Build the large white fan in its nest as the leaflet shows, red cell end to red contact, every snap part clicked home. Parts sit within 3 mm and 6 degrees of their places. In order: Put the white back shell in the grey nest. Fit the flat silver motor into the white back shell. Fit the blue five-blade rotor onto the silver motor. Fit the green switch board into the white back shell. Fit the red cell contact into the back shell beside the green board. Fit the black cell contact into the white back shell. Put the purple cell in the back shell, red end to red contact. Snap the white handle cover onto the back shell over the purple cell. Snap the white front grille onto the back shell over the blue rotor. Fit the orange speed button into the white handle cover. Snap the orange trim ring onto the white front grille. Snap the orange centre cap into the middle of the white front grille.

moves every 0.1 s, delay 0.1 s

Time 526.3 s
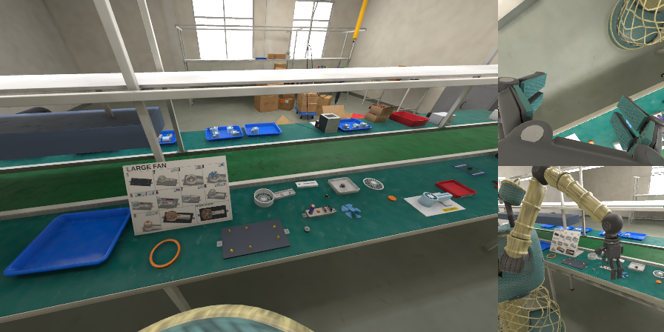C535 R671581272500600500418500557112e565465263 E534536

hold
B500500504
B500500513
B500500525
R499500502 B500500538
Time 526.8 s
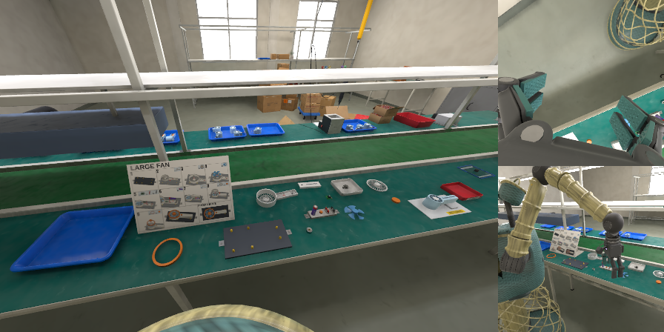C535 R671581272500600501418500557112e565465263 E534536

B500500549
R499499502 B500500559
B500500567
R499500501 B500500571
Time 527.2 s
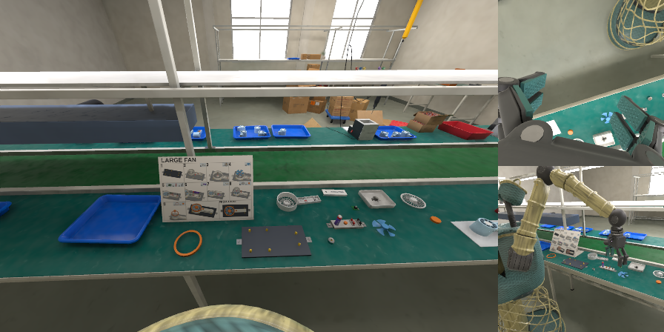C535 R670581272500600501418500557112e565465263 E534536

R499500501 B500500574
B500500575
B500500574
B500500570
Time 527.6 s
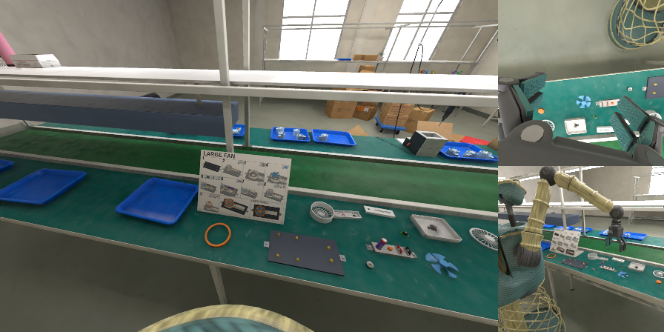C535 R670581273500600500418500557112e565465263 E534536

B500500564
B500500556
R500500499 B500500546
R500500498 B500500535
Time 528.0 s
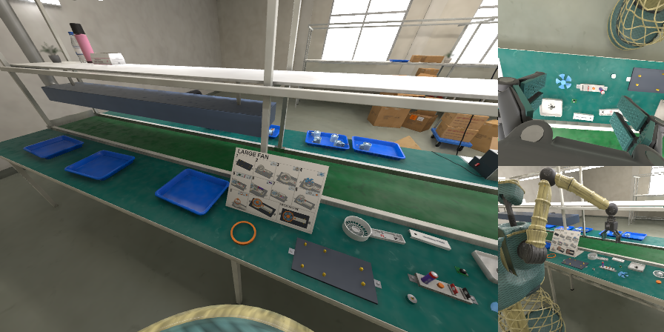C535 R670581273500600500418500557112e565465263 E534536

B500500523
hold
R500499498
hold
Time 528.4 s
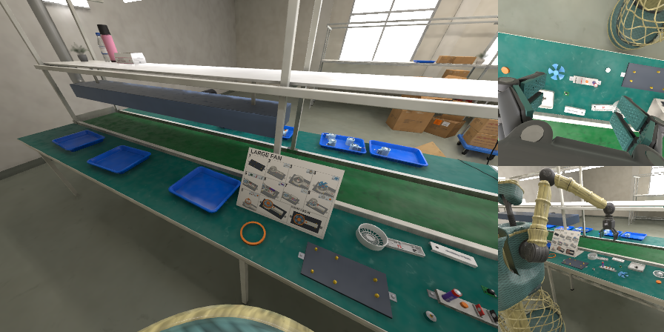C535 R670581272500600500418500557112e565465263 E534536

hold
R500500501
hold
hold
